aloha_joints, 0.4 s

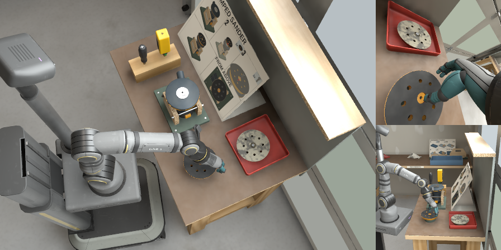R joints 13 -5 10 117 -19 44 40, 447 -44 70, -10 7 -99, 84 -53 -12, 59, tips 13 4 105, 18 75 105, 3 75 105. Torso joints 407. Base. Camera 290 -395 1586, 6 32 -95, 99 -16 1
[0.227, -0.093, 0.178, 2.038, -0.333, 0.761, 0.707, 0.73, 0.013, 0.004, 0.105, 0.018, 0.075, 0.105, 0.003, 0.075, 0.105, 0.407, 0.000, 0.000, 0.000]

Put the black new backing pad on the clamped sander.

[0.230, -0.065, 0.181, 2.071, -0.363, 0.703, 0.742, 0.73, 0.013, 0.003, 0.105, 0.018, 0.076, 0.105, 0.003, 0.076, 0.105, 0.407, 0.000, 0.000, 0.000]
